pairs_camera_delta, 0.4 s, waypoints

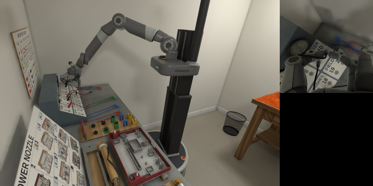R -630 -97 1266, -69 63 35, 45 0 89, 12, tips 0 -19 157, 30 116 164, 0 16 160, -30 115 164. Base. Camera 609, 6 -90 -43

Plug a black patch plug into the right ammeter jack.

position x=+1 y=-2 z=+1 rotation rx=+0.0 ry=+0.0 rz=+0.1 grip=+4 thumb thumb_x=+0 thumb_y=-2 thumb_z=+0 index index_x=+0 index_y=+6 index_z=-5 middle middle_x=+0 middle_y=+2 middle_z=+0 ring ring_x=+0 ring_y=+9 ring_z=-7 | base forward=+0 left=+0 turn_left=+0.0
